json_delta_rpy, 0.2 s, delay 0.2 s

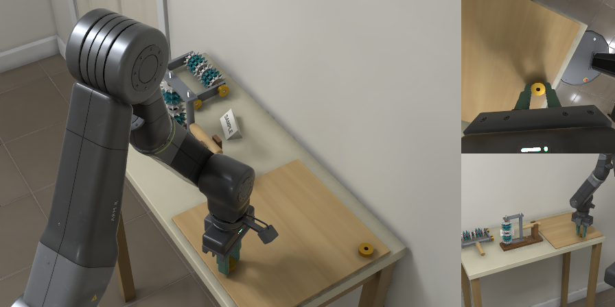R 435 -47 34, 0 0 -100, -100 -8 0, 28. Camera -207 -527 1102, 58 43 -70, 59 -80 0

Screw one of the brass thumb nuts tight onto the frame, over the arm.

{"arm": {"position": {"x": 15.8, "y": 20.1, "z": 27.1}, "rotation": {"roll": -0.1, "pitch": 0.0, "yaw": 6.6}, "grip": 0.01}}
